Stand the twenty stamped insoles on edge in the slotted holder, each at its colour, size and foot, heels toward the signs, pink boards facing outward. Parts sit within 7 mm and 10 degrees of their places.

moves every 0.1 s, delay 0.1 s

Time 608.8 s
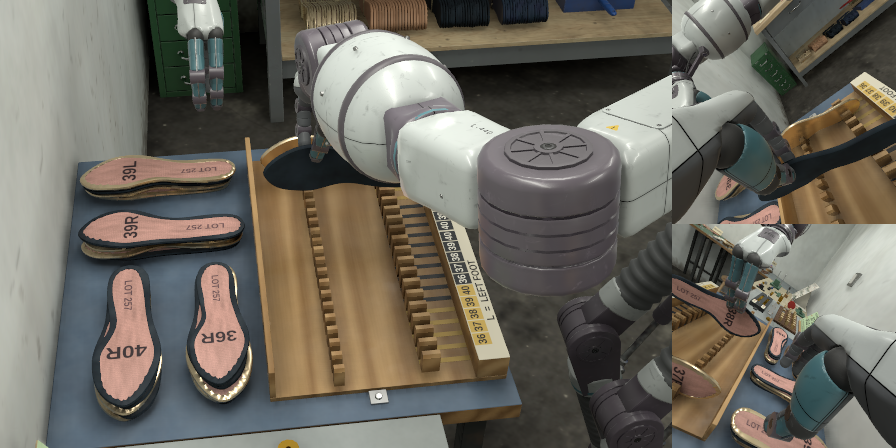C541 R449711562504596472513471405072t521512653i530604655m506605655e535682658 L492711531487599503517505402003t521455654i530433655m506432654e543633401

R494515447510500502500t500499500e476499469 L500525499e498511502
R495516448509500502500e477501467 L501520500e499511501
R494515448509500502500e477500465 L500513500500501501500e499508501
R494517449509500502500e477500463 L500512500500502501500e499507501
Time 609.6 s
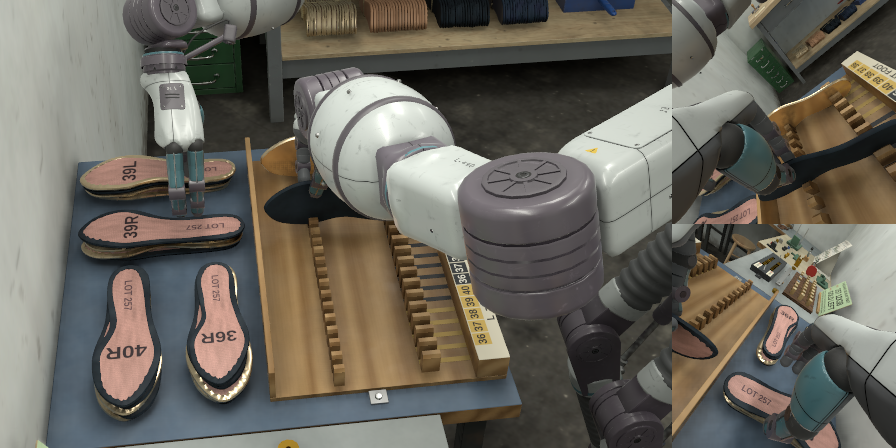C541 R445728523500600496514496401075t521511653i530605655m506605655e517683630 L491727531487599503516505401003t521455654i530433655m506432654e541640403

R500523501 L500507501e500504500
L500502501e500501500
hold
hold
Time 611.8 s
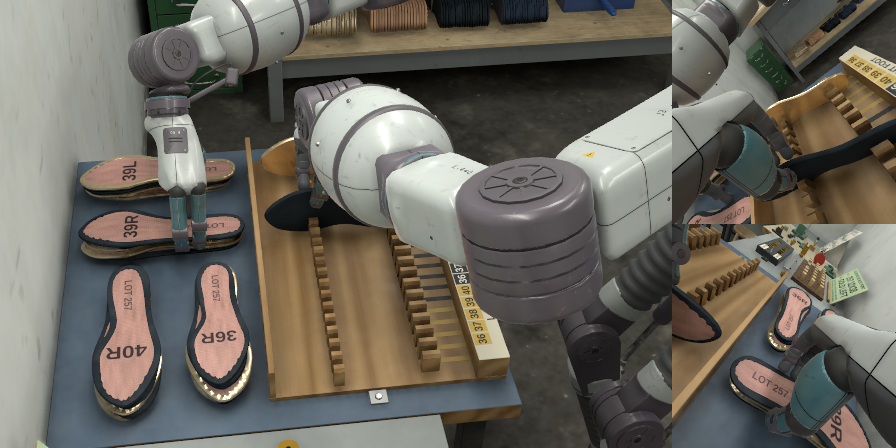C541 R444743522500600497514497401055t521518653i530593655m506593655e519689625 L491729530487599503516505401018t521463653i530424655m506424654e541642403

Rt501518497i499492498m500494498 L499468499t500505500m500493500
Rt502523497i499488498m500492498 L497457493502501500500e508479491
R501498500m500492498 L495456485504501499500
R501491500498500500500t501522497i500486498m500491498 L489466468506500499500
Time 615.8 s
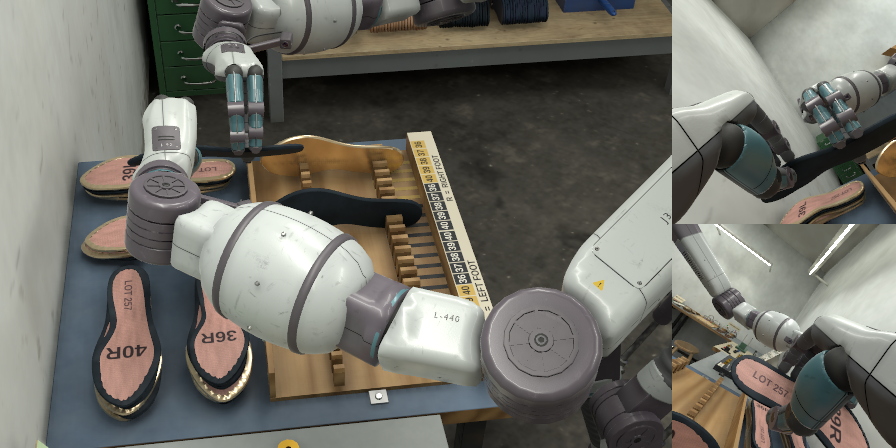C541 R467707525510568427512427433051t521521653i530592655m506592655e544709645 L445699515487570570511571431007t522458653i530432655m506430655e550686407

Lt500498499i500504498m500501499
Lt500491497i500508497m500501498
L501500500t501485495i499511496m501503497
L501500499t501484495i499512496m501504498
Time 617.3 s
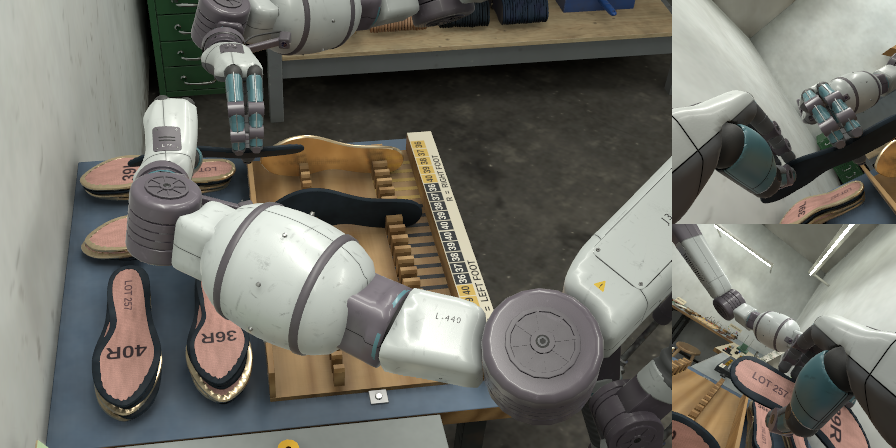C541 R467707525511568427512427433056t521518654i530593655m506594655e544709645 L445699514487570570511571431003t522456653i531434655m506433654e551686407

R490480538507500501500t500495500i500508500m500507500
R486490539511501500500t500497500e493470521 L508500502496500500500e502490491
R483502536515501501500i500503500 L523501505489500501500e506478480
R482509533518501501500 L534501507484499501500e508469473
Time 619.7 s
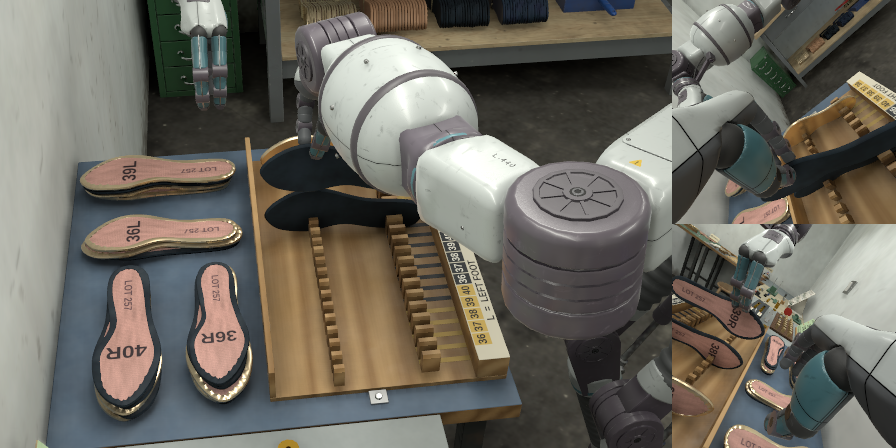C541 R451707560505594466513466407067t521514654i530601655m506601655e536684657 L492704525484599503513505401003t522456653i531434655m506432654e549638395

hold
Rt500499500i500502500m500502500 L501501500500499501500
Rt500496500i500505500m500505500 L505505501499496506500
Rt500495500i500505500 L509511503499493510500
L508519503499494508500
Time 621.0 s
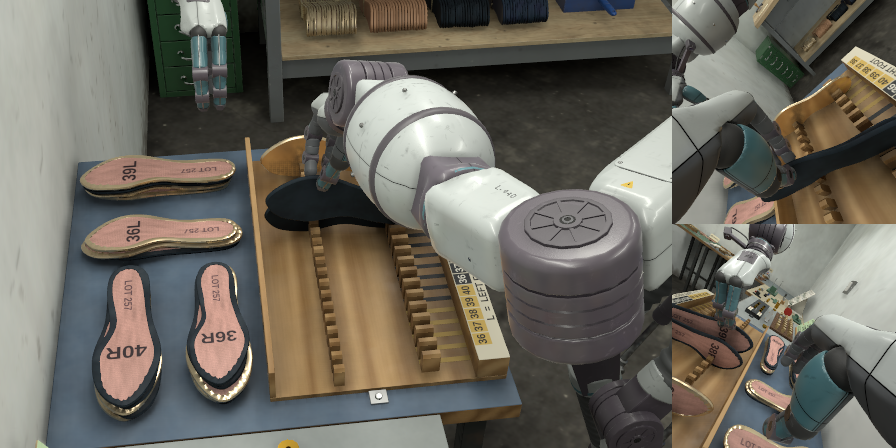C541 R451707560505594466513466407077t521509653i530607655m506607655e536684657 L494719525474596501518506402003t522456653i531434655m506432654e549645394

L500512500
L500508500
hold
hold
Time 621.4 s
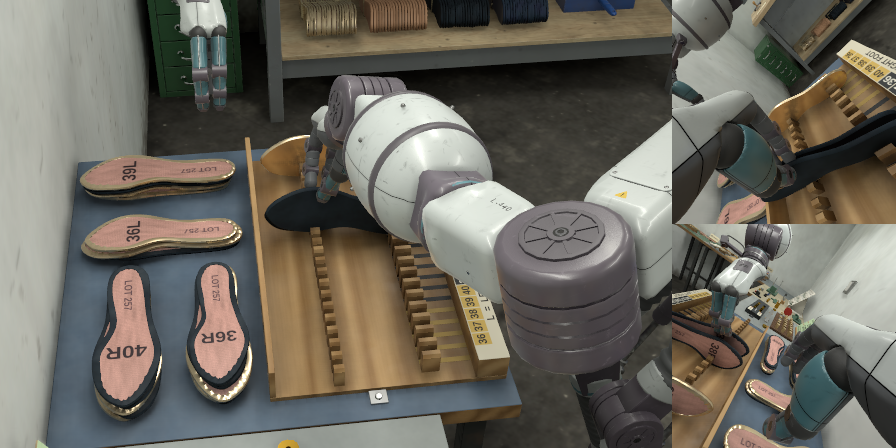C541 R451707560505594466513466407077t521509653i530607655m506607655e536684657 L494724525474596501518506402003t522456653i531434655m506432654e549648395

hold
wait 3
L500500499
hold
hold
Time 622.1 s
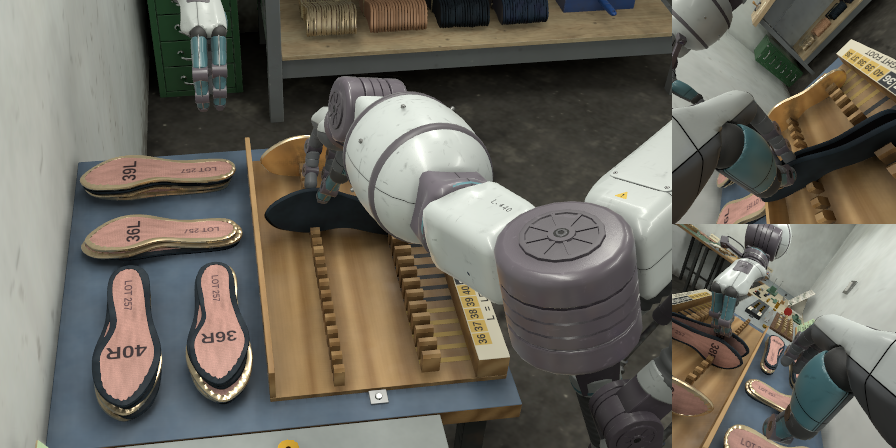C541 R451707560505594466513466407077t521509653i530607655m506607655e536684657 L494724525474596501518506402003t522456653i531434655m506432654e549648394

hold
Lt502491498i499506498m500502500
R500500500500500499500 Lt499500500i500501500m500501500
Lt500501500i500499500m500499500
R499500497500501500500
R496502486502507500500 Lt501500499i500499499m500498499
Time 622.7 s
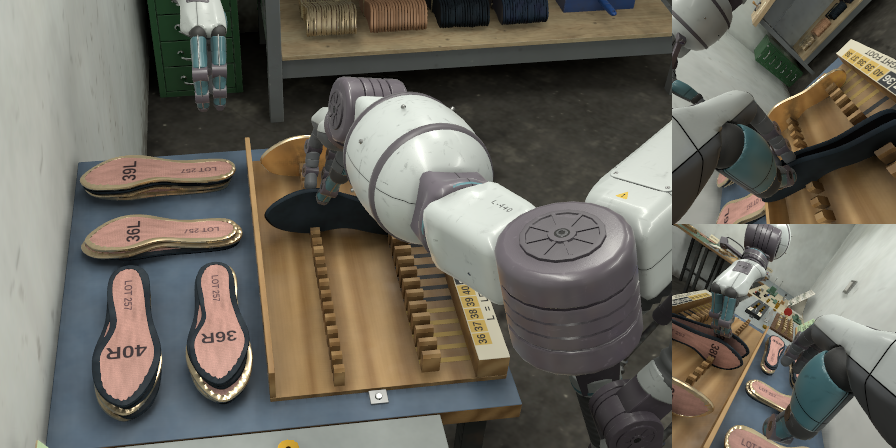C541 R451707560505594466513466407077t521509653i530607655m506607655e535684657 L494724525474596501518506402006t522458653i531433655m506431654e549648394

R493505473503514499500 Lt500501500i500499500
R491506465503518498500 Lt500505500i500495500m500495500
R490506463503519498500 L500497499t500508500i500488500m500491501
R489506463503519498500 L500484500t500510500i500486500m500488501e500487499
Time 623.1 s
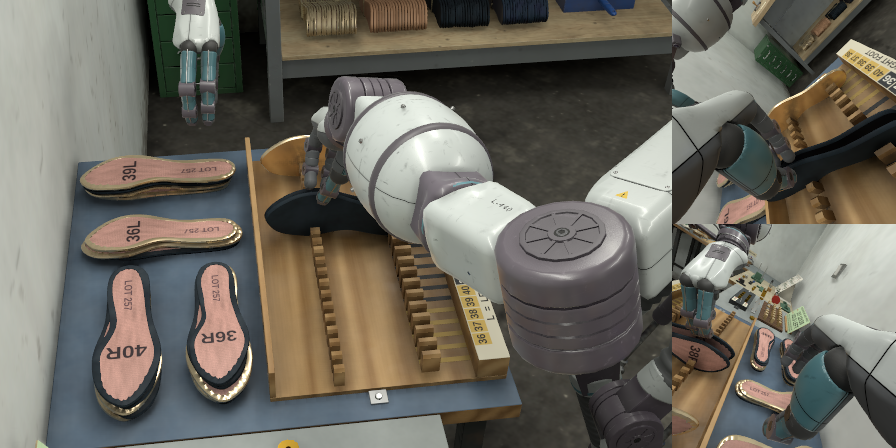C541 R449709551502595469497469405077t521509654i530607655m506607655e535685656 L494724525474596501518506402010t522460653i531431655m506429654e549648395

R490505464503519498500 L499471498t500510500i499487500m500489500e502479496
R490505464503519498500 L497465485501497499500t500506500e511477488
R491507464504519499500 L495470470503493496500t500502500
R490506462504519499500 L492477455504489495500t500499500
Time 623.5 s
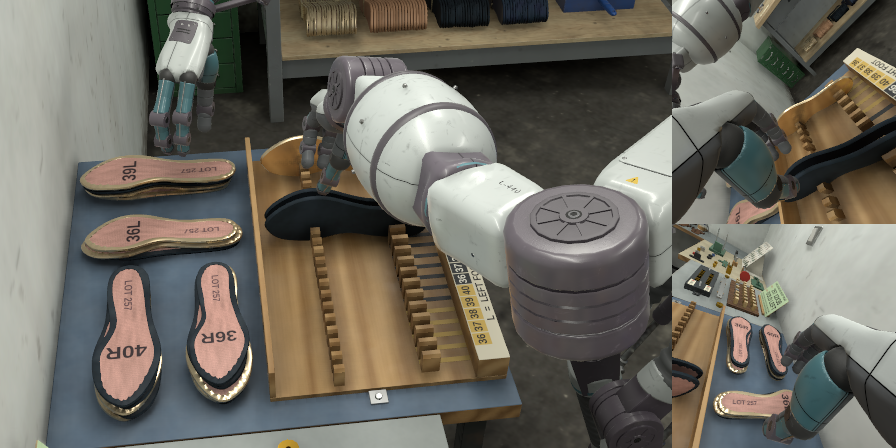C541 R444712536498597474470475408077t521509654i530607655m506607655e531685651 L494715523474597501519506402036t522471653i530415655m506415654e551642392

R490506462503519499500e484497480 L491486447505488494500m500499500
R489506463503519499500 L491492445505488494500
R489506464503518498500 L490492446505487495500e541497471
R489506464504518498500 L490492446505487495500e540498475
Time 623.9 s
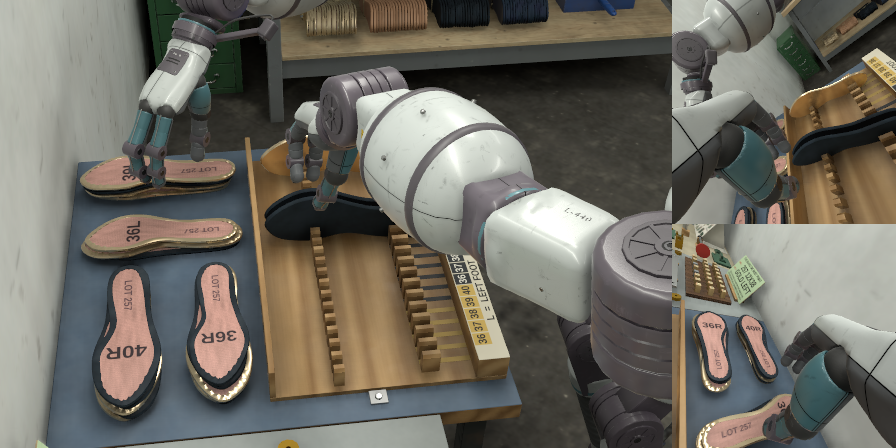C541 R440714521495598481446481418077t521509654i530607655m506607655e525684643 L491707503481598504535511407036t522470653i530414655m506414654e567639380

R489506464504519498500 L490491446505487494500e539498477
R489505463504519499500 L491491445505488494500e538499480
R490508462504519499500 L491492445505488494500e535500483
R488505463504519499500 L491491445505487494500e534499485
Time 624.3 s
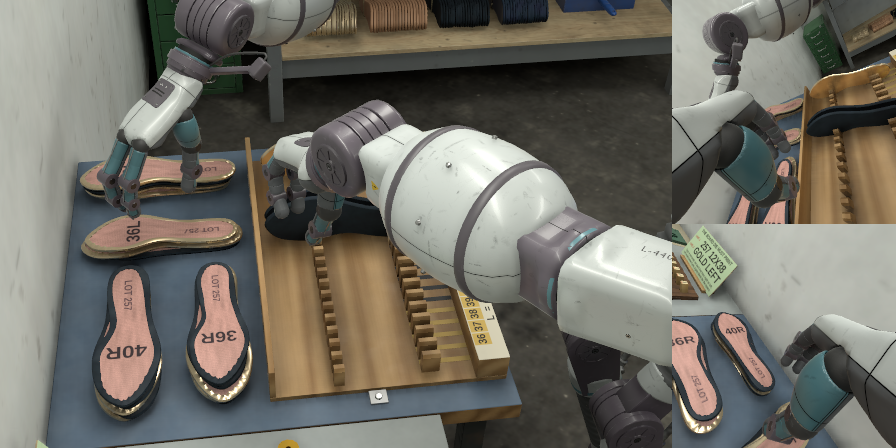C541 R436717507495599487426487434077t521509654i530607655m506607655e518686628 L488704481488599509552514416036t522470653i530414655m506414654e583639371

R489507463504519498500 L491492445505487494500e532500487
R488506463504519498500 L490491445505487495500e530499489
R489508463505519498500 L491492446504487495500e527499491
R489514465505518499500 L491492446504487494500e524500492
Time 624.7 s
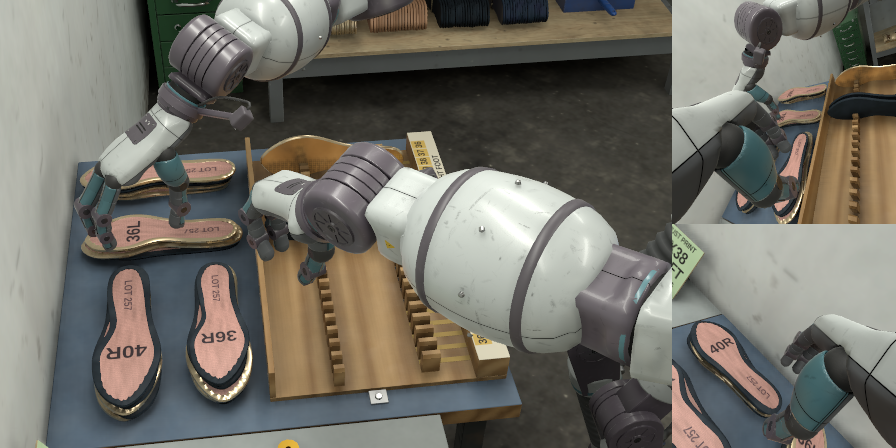C541 R432719491496600493411493455077t521509654i530607655m506607655e512686608 L485700458493599515568516428036t522470653i530414655m506414654e597638365

R490520468504516499500 L491492449504488495500e520499494
R495532481503511499500 L495496467503493497500
R497531492 L497496488
R500525500 L500500501
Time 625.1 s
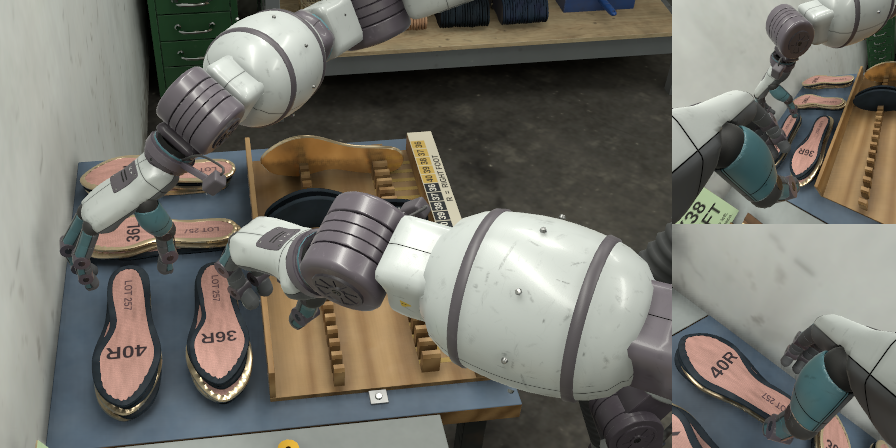C541 R429727479498600500403498475077t521509654i530607655m506607655e510688589 L483697438497598521579515441036t522470653i530414655m506414654e606638363

R500510501 L500500503499500500500
hold
hold
hold
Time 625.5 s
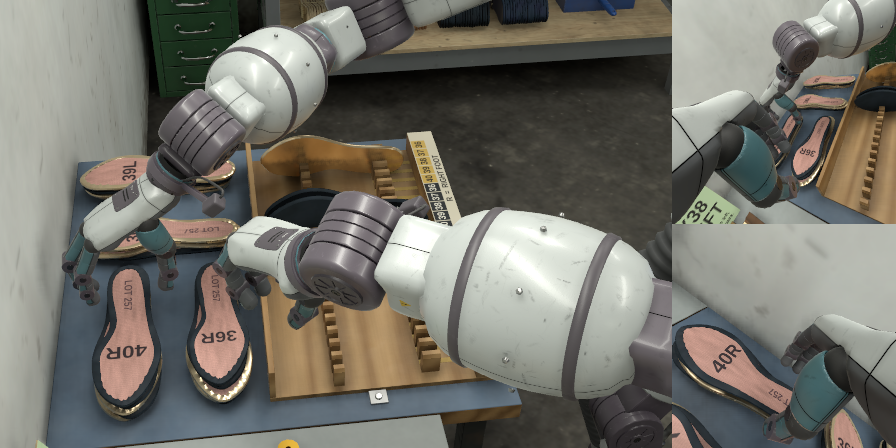C541 R429733479497600500403497476077t521509654i530607655m506607655e511690588 L483697439497598520579515441036t522470653i530414655m506414654e606638363

hold
hold
R499500500
hold
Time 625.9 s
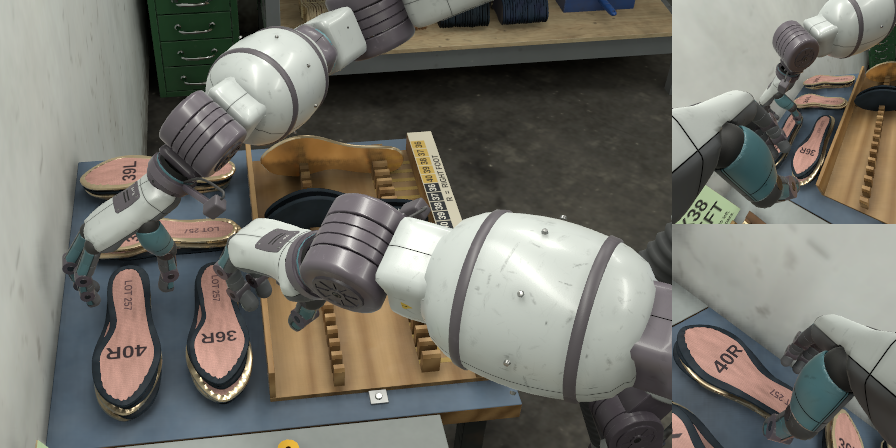C541 R429733479497600500403497476077t521509654i530607655m506607655e511691588 L483697438497598520579515441036t522470653i530414655m506414654e606638363

R500500499
hold
hold
R498511500t500503500i500497500m500496500
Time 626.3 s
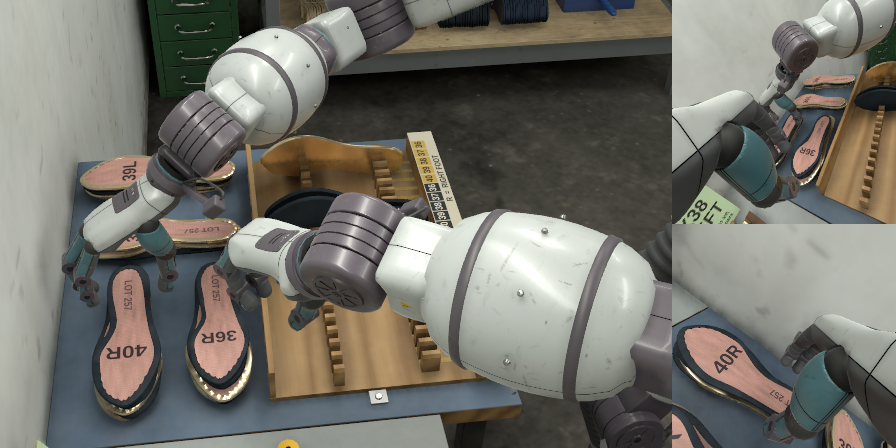C541 R429733479497600500403497476077t521509654i530607655m506607655e511691588 L483697438497598520579515441036t522470653i530414655m506414654e606638363

R497522499500501501500t500504500i500495500m500495500
R498524499t500504500m500495500e504507497
R499515499t500504500i500495500m500495500
R498505500t500504500i500495500m500494500
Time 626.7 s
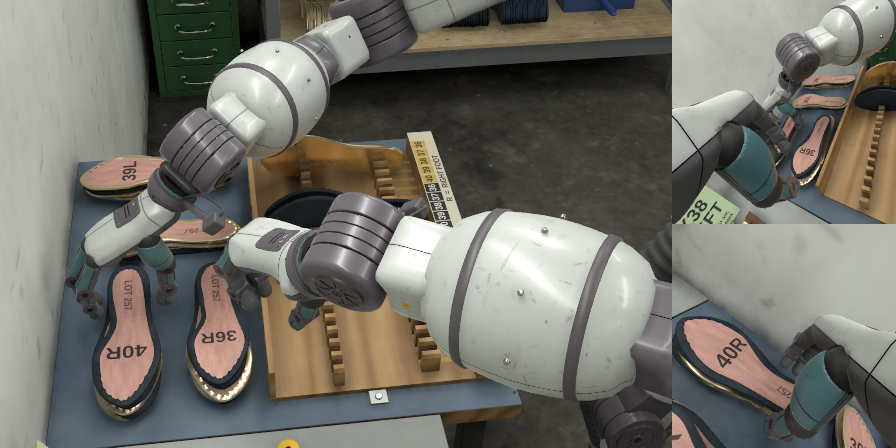C541 R428740478497600500403497477070t521512654i530602655m506602655e513693586 L483697438497598520579515441036t522470653i530414655m506414654e606638363

Rt500504500i500495500m500494500
R500500500t500504500i499500500m500494500
Rt500504500i500501500m500494500
Rt500504500m500494500
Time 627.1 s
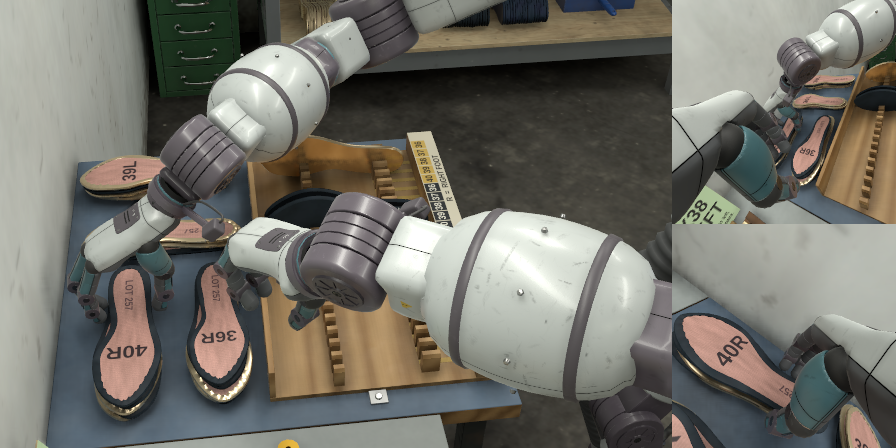C541 R428741478496600500403496477059t522517654i530598655m506595655e513693586 L483697438497598520579515441036t522470653i530414655m506414654e606638363

Ri500497500m500498499
Rt500511498i500491499m500496498
Rt501519497i500487498m500494497
Rt501520497i500489499m500492498
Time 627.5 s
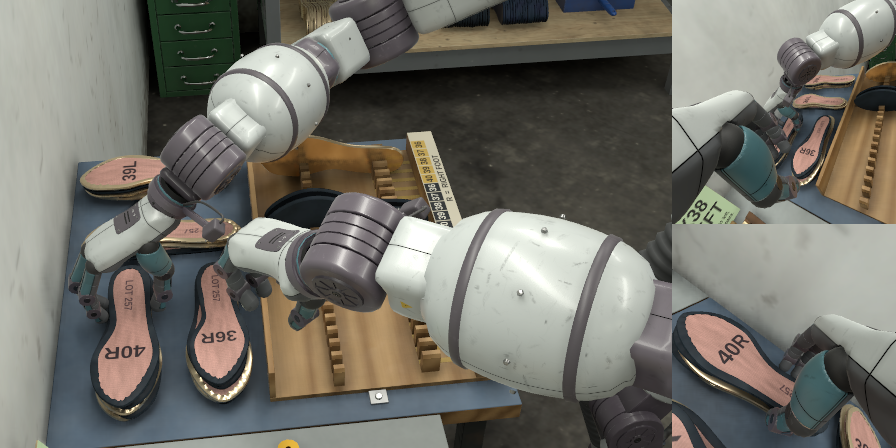C541 R428742478496600500403496477054t522520653i530595654m506594655e513693586 L483697438497598520579515441036t522470653i530414655m506414654e606638363

R500498500t501521497i500488499m501489498
R500487500
R500473500i500488498
R500459501499500499500
R503453502498501499500e491482506
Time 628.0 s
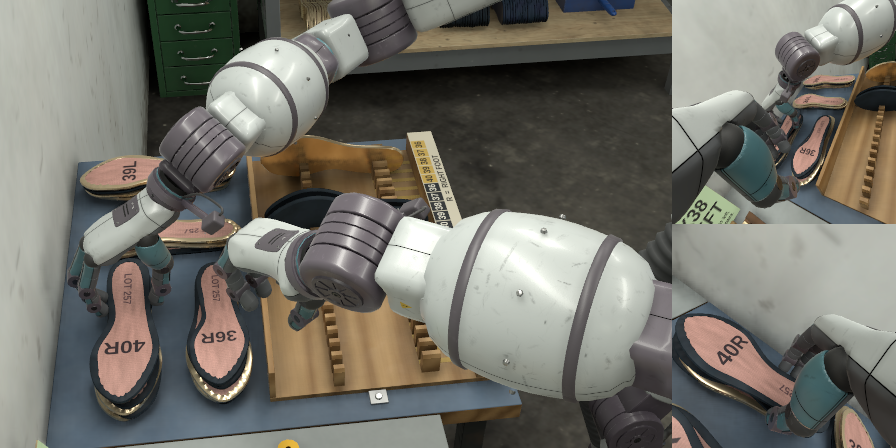C541 R428736478496600500403496477053t522520653i530594655m506593655e512692587 L483697438497598520579515441036t522470653i530414655m506414654e606638363

R509458505493505497500e495489512
R514468509488509494500
R518481511486510492500
R518488512485511492500
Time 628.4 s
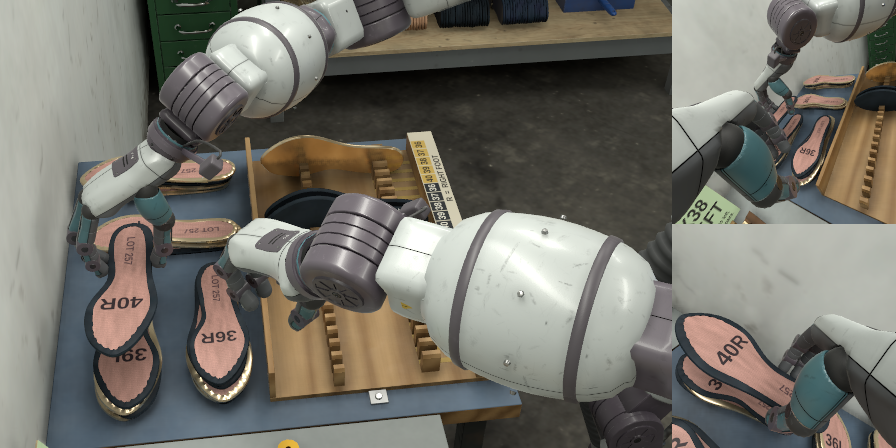C541 R431720480500600491401499483053t522520653i530593655m506593655e510688591 L483697438497598520579515441036t522470653i530414655m506414654e606638363

R519492511485511492500
R519493512485511492500
R520493511485511492500
R519494511485511493500e514518519
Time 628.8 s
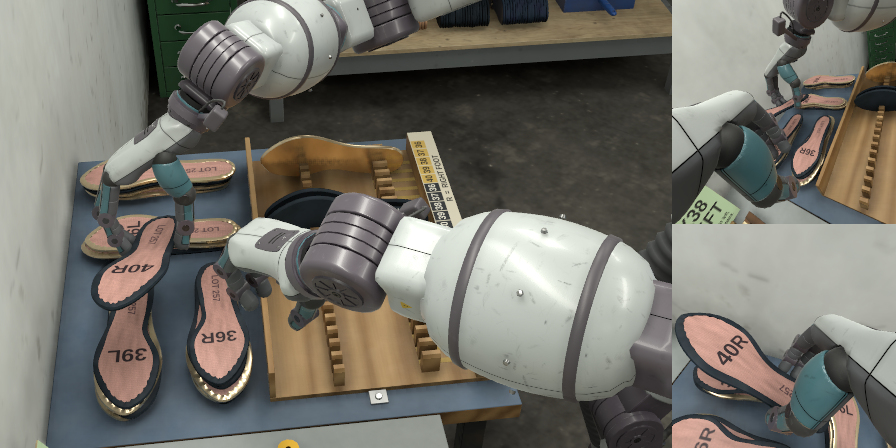C541 R439715484508595469400508498053t522520653i530593655m506593655e515695600 L483697438497598520579515441036t522470653i530414655m506414654e606638363

R519494511486511492500
R519494511486510491500
R520494511487510490500
R521495511488511490500 L500500500
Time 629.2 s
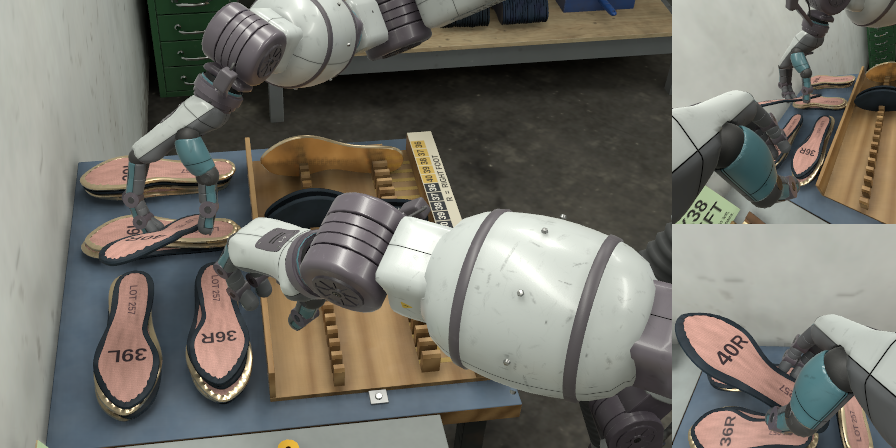C541 R447712488512585449403521511053t522520653i530593655m506593655e521703607 L483697438497598520579515441036t522470653i530414655m506414654e606638363

R521495511488511489500
R521496510488511488500 L499499501500501500500
R521496511489510487500 L496493504500507502500
R521497510490510486500 L493488507500514504500
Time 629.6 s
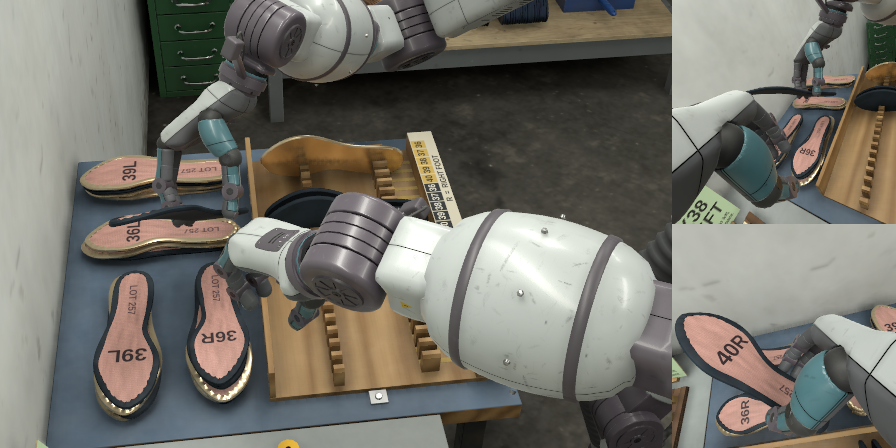C541 R456709492515572433410538521053t522520653i530593655m506593655e528711612 L483697438497598520579515440036t522470653i530414655m506414654e606638363

R520497510491509485500e512511506 L491485511500517506500
R520497510492509485500 L490485517500518506500
R520497511493509484500 L488485528499517505500
R521498510494508483500 L487486540499517505500e465498513
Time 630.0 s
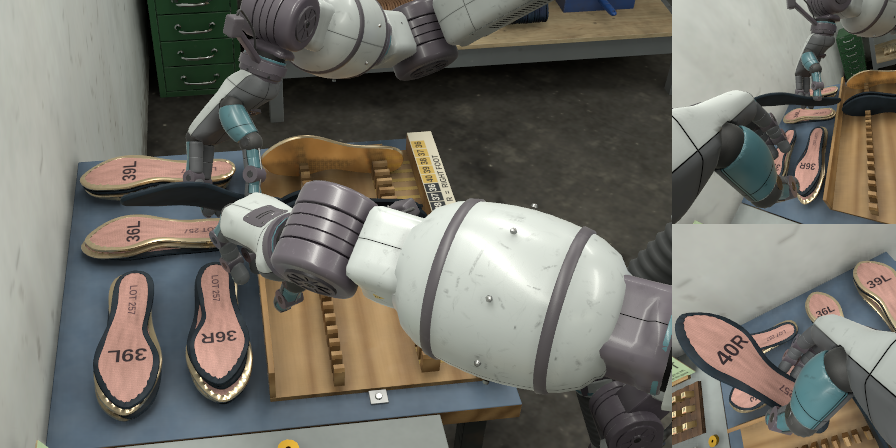C541 R464707496518559422424559527053t522520653i530593655m506593655e534717614 L479691443494598521563520425036t522470653i530414655m506414654e599639365

R520498510494507483500 L488488549500514504500e463497515
R519498510494507483500 L489489552500512504500e463497517
R520499509495507482500 L490491553500510503500e462499519
R520498508495507482500 L489490553500509503500e463498520
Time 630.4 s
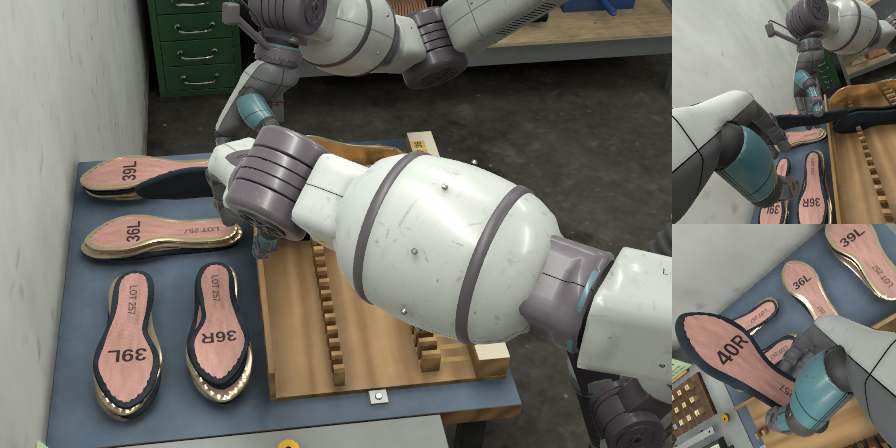C541 R473706501521548415444577529053t522520653i530593655m506593655e539721615 L474686461493597521544522413036t522470653i530414655m506414654e584638370

R520500509495506482500e508508504 L490494552500509503500e463499521
R520498509494506482500e506500515 L490492552500509504500e464498523
R520498509494506482500e507499516 L490491553500509503500e464498525
R519498509495506484500e508499516 L491492551500508503500e466498526
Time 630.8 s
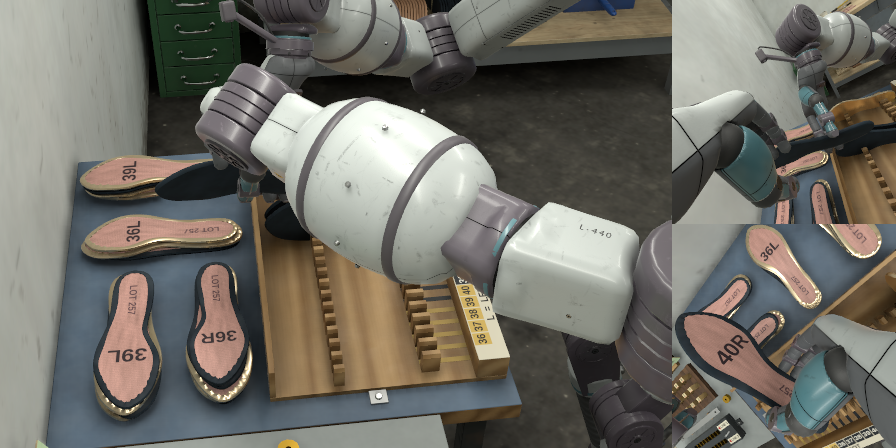C541 R482705504523535409469591528053t522520653i530593655m506593655e542724617 L469683483491597522531523408036t522470653i530414655m506414654e569637379

R512499506497504489500e505499511 L494496532500505502500e478500517
R504499502 L498498511501502501500e493500506
hold
hold
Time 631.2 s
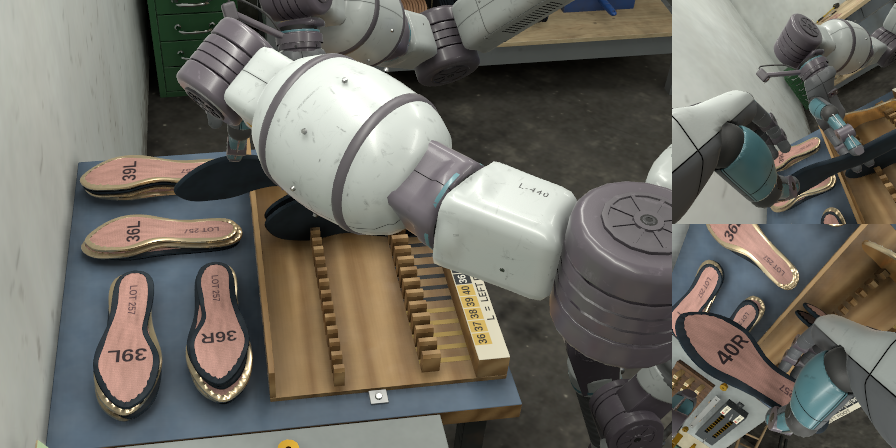C541 R486704507522528406486596525053t522520653i530593655m506593655e545724622 L466680497491597522523524406036t522470653i530414655m506414654e559637386

hold
Rt500522496m500490498
R500500502 L500500502
R500500502 L500500502
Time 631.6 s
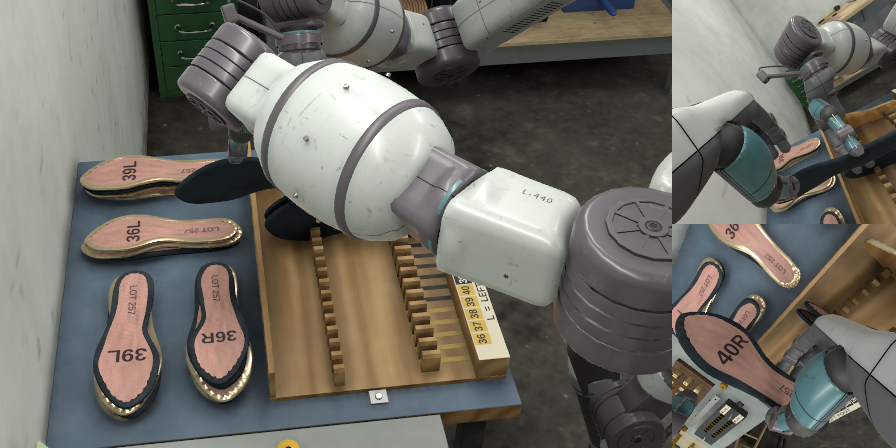C541 R487704507522528407486596525053t522520653i530593655m506593655e545724622 L466680496490597523523524406036t522470653i530414655m506414654e559637385

hold
hold
hold
hold
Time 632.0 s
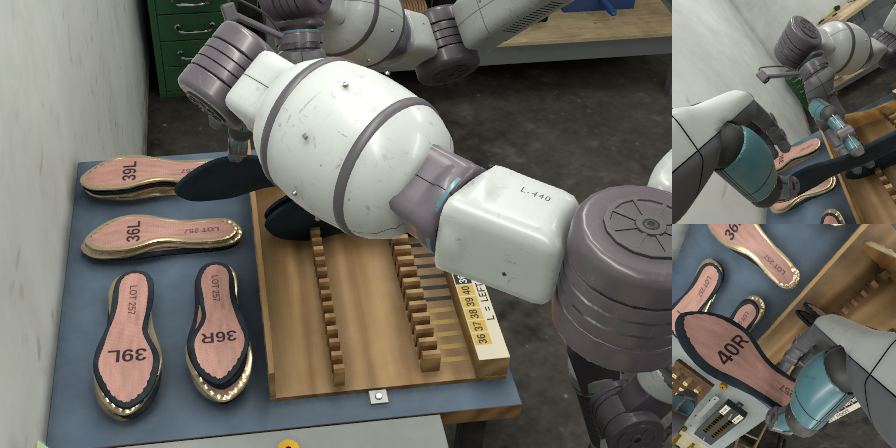C541 R487704507522528407485596525053t522520653i530593655m506593655e545724622 L466680497490597523523524406036t522470653i530414655m506414654e559637386

L500511504500501501500t500497500i500504500m500503500
L500521507500502502500t500496500i500506500m500504500
L499524507t500496500m500504500
L498517505t499496500i500506500m500504500
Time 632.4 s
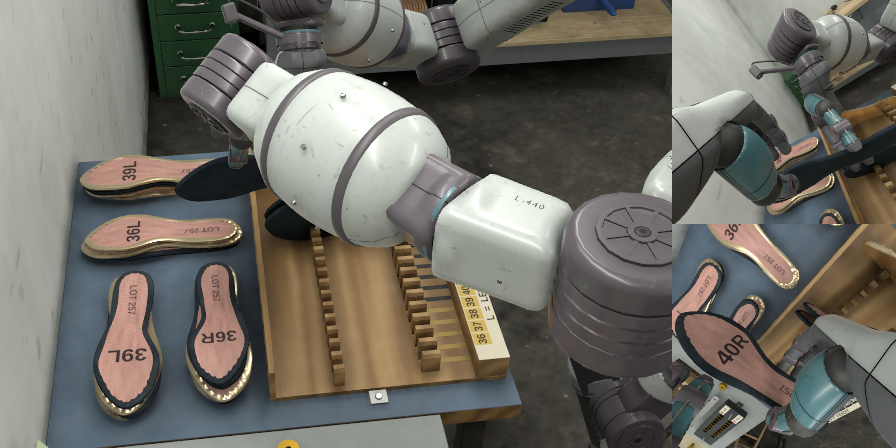C541 R487704507522528407485596525053t522520653i530593655m506593655e545724622 L466686499489597523521525405029t522467653i530418655m506417654e558639386

L499514504i500506500m500504500
L500512503t500497500i500506500m499504500e499502501
L500507502t500496500i500506499m499504500
Li500506500m500504500
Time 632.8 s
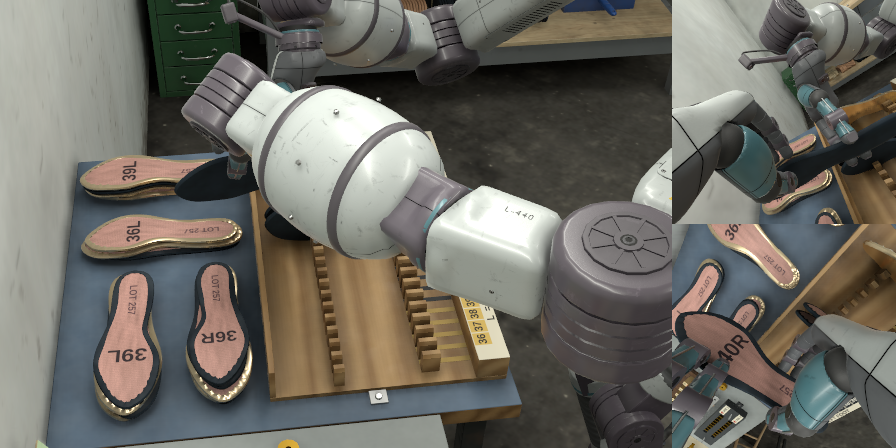C541 R487704507522528407485596525053t522520653i530593655m506593655e545724622 L465692500489597523521525405020t521463653i530425655m506422654e557642387

L500501500t500496500i500505500m500504500
Lt500496500i500505500m500505500
Lt500496500i500506500m500505500
Lt500496500m500505500
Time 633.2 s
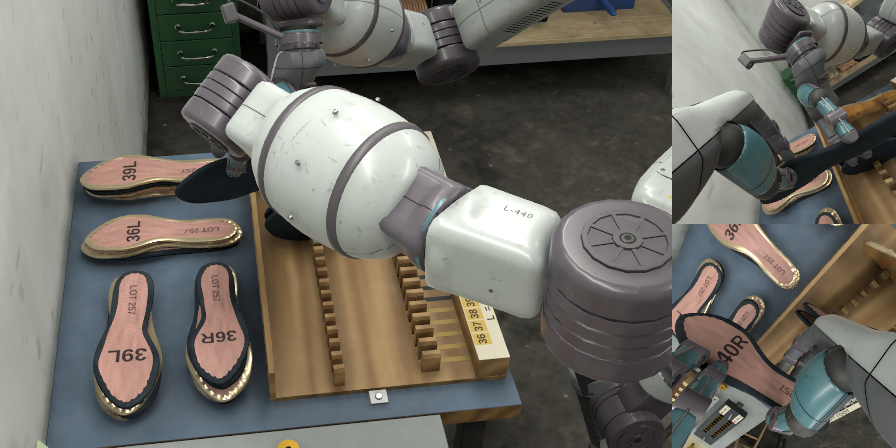C541 R487704507522528407485596525053t522520653i530593655m506593655e545724622 L465692500489597523521525405009t522459653i530431655m506427654e557642387

Lt500501500i500500499m500505500
Lm500505500
Lt500498500i500502499m500502500
L500500499t500492498i500507498m500500499
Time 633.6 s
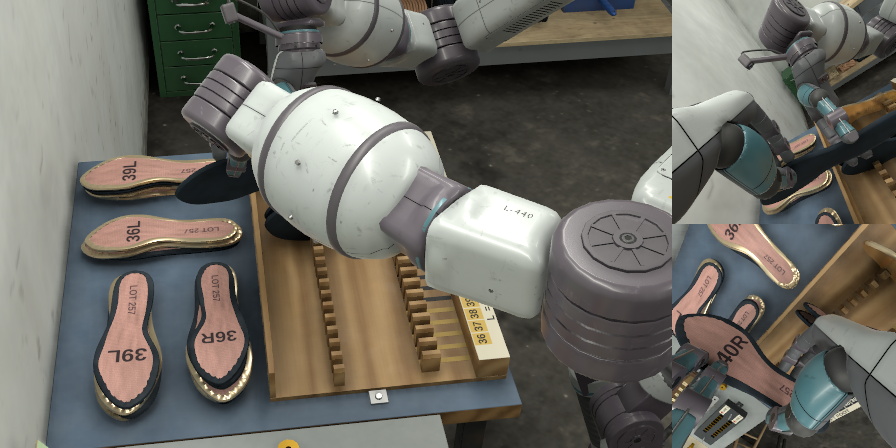C541 R487704507522528407486596525053t522520653i530594655m506593655e545724622 L465692500489597523521525405007t521459653i530432654m506433655e557642387

Lt501485496i500511497m500501498
Lt502482494i499513495m501504497
hold
Lt501484495i499513495
Rt500511499i500495499m500495499
Rt499500500i500499500m500499500 Lm500503499
Rt500499500i500501500m500501500
hold
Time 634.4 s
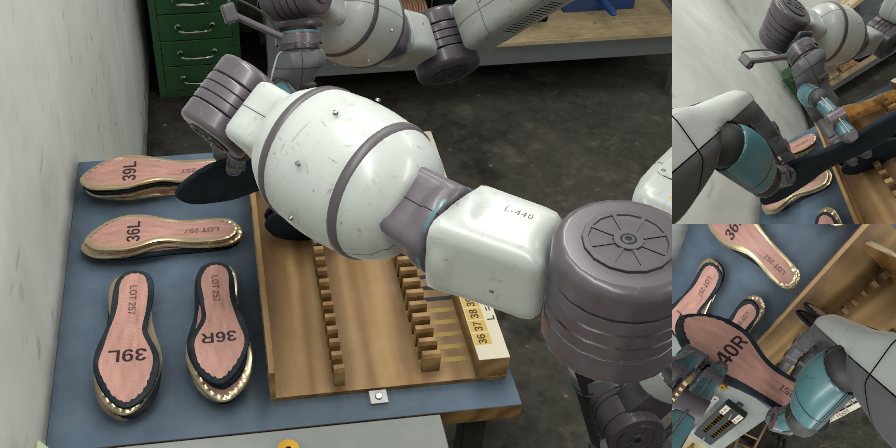C541 R487704507522528407485596525055t521518653i530594655m506593655e545724622 L465692500489597523521525406003t521456653i529434655m506433653e557642387

R498497508t500500499i500501500m500501500
R495493523t500499500i500501500m500501500
R498490537500501501500t500496500i500505500m500505500
R506492546i500506500m500508499e512484549
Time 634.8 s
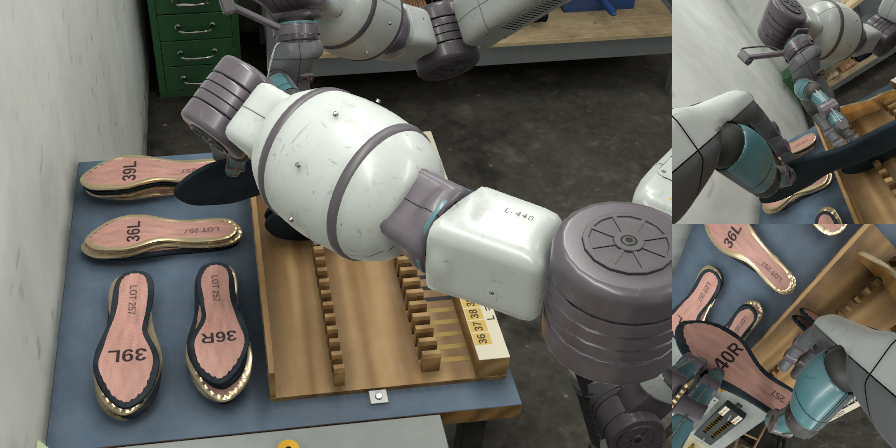C541 R485702513522528407485596525058t522517653i530596655m506595655e545723624 L465692500489597523521525406003t521456653i529434655m506432654e557642387

R518495546499502500500m500506499e521484555 L511504507498501501500
R529498543t500499500 L528510519494502502500
R537502539499502500500 L541514528491502503500e498482501
R540503537500502500500 L546516530490502503500e496479503
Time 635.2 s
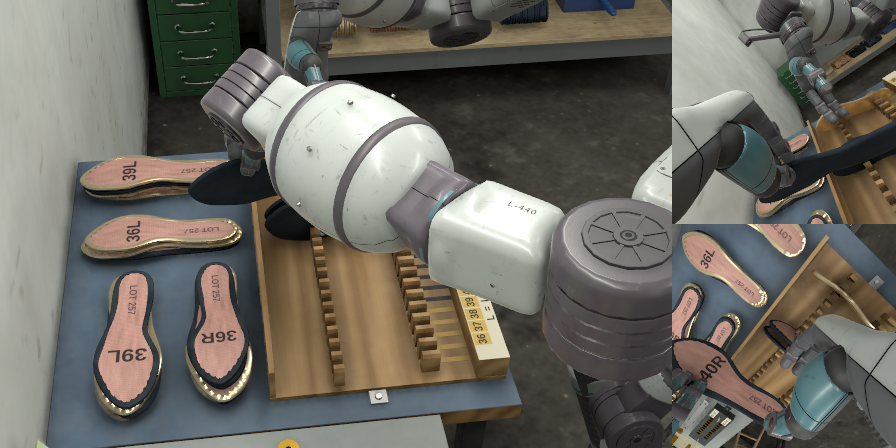C541 R493701531519527406486596525067t522514653i530601655m506602654e553718644 L472695505488598518519520404003t521456653i529434655m506432654e557641387

R540504537499503499500m500499500 L546517530490503503500e492480508
R539503537 L545517531490503503500t503484495e488481512
R539505537499502499500 L535514524492502502500e488486512
R538504537500502500500t500501500 L518507512
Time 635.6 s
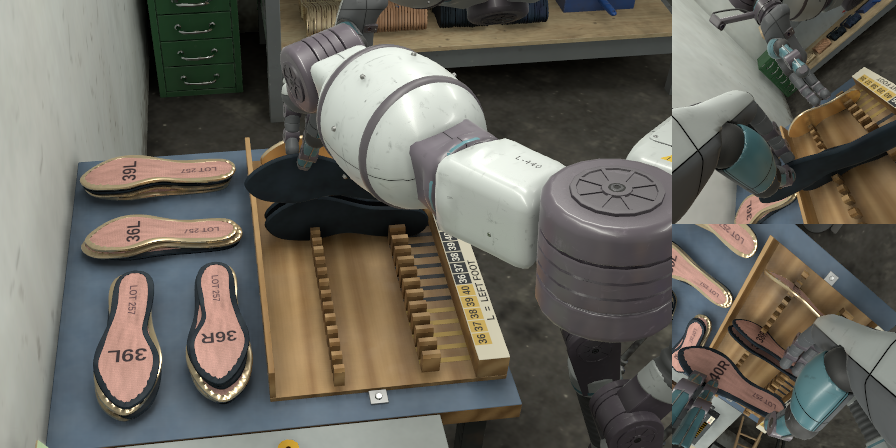C541 R509702547515526405487596525067t522514653i530601655m506601654e572717662 L490702517484599504515507401003t521456653i529434655m506432654e554633390

R530503528
R516501513500500500500
L499500499
hold
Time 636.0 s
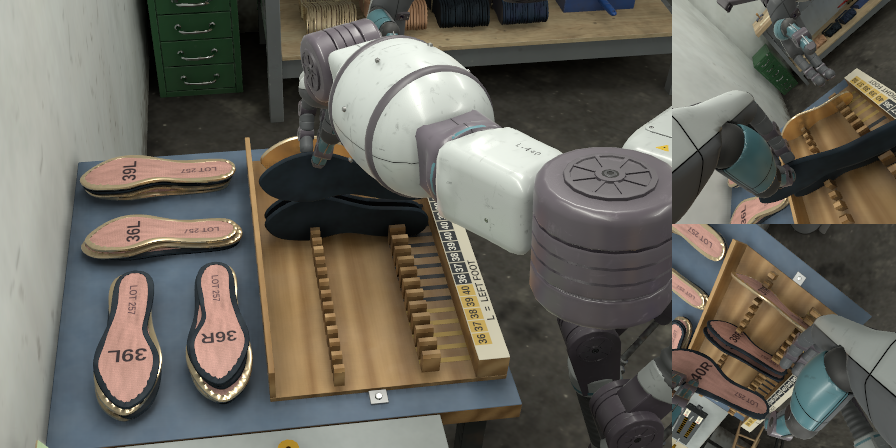C541 R519703557513526404487596524067t522514653i530601655m506601654e589712674 L493703519483599503515505401003t521456653i529434655m506432654e553631391

hold
hold
hold
R501500500 L501499500
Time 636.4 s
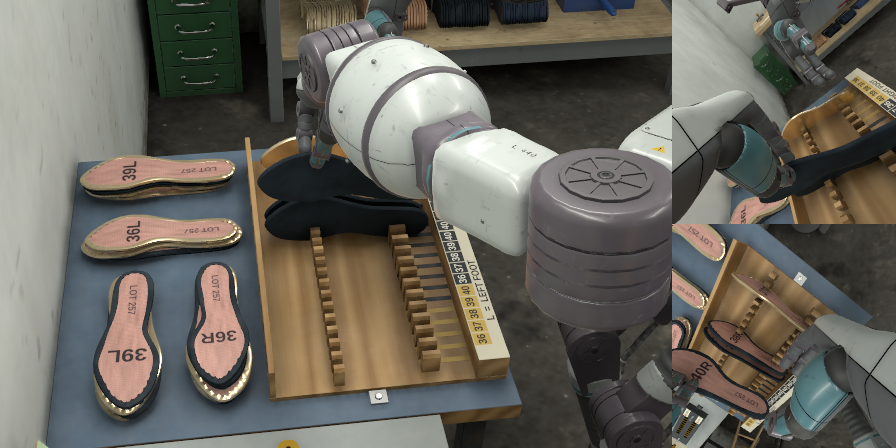C541 R518703557513526404487596524067t522515653i530601655m506601654e589713674 L492703519484599503515505401003t521456653i529434655m506432654e552631391

hold
R500500500 L500500501
hold
hold
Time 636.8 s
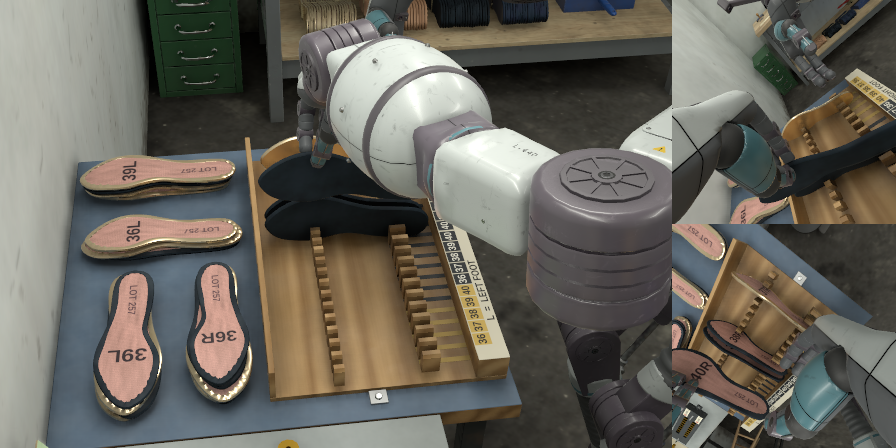C541 R518703557513526404487596525067t522515653i530601655m506601654e589712674 L493703519484599503515505401003t521456653i529434655m506432654e552631391

Rt500502500i500498500m500499500 L505506500500498506500t504484495i500513495
Rt500504500 L510513501500496511500
Rt500501500i500499500m500499500 L510521501501497509500
Rm500499500 L505525501e500512500
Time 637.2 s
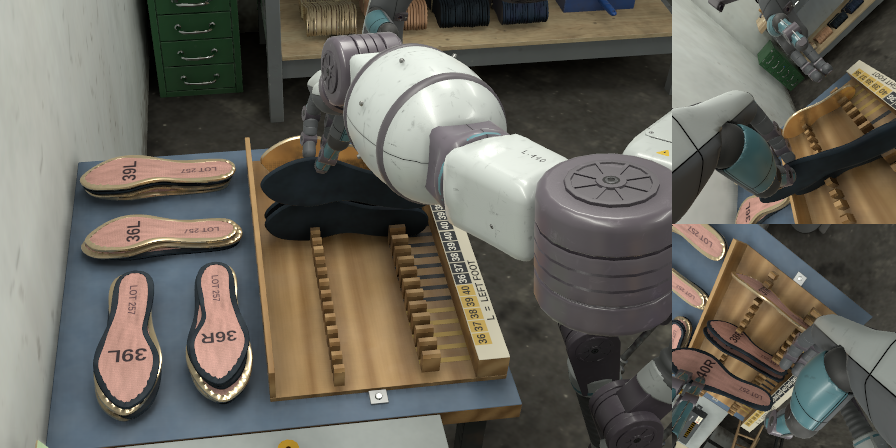C541 R518703557513526404487596524063t522517653i530600655m506601654e589712674 L495706519475597502518507402003t522457653i531434655m506432654e554632390

L501526501
L500520501
L500515500500501500500
L501512500500502500500
